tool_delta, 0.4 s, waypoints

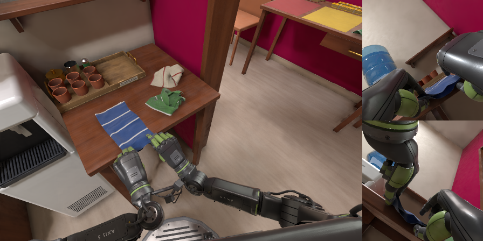R -111 531 324, -69 21 69, -18 -98 11, 12, tips 15 28 124, 15 66 126, 6 44 74, -10 40 66, -21 39 60. L -176 530 274, -42 56 72, 28 83 -48, 0, tips 15 -41 124, 16 -55 125, 6 -45 63, -10 -43 56, -22 -42 51. Base. Head -8 52. Camera 535, 0 79 62, 100 0 0

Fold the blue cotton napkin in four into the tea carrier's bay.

R499497501500500500504t500498500i500503500r500500500l500500500 L499504495500500501500t501488496i501511496m500500500r499501501l500500500 B500500500 E500500
